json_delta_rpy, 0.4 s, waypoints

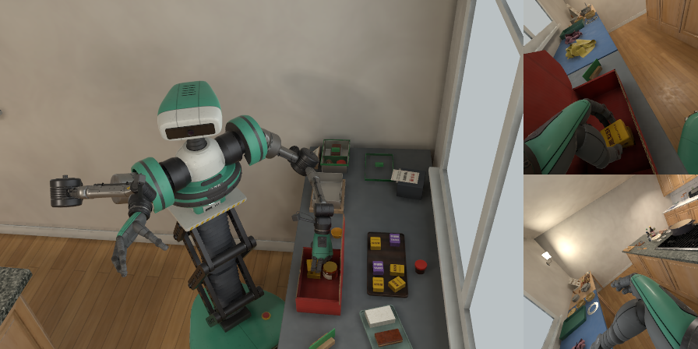R 494 -401 627, 95 3 -31, 5 -100 4, 96, tips 15 -12 123, 21 106 124, 4 106 125, -13 107 122, -28 104 102. L 413 207 76, -19 -7 -98, -82 56 12, 36, tips 15 -22 124, 24 -72 125, 7 -72 125, -10 -42 56, -22 -42 51. Base. Camera 1446 -565 1607, -67 38 -64, 56 82 -10

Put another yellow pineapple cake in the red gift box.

{"left": {"position": {"x": -0.1, "y": -0.4, "z": -22.0}, "rotation": {"roll": 0.0, "pitch": -0.1, "yaw": 0.0}, "grip": 0.22, "thumb": {"thumb_x": 0.0, "thumb_y": -3.0, "thumb_z": 0.0}, "index": {"index_x": 0.0, "index_y": 1.0, "index_z": 0.0}, "middle": {"middle_x": 0.0, "middle_y": 1.0, "middle_z": 0.0}, "ring": {"ring_x": -0.1, "ring_y": -0.2, "ring_z": -0.1}, "little": {"little_x": 0.5, "little_y": 0.4, "little_z": 0.3}}, "base": {"forward": 0.0, "left": -0.1, "turn_left": 0.0}}
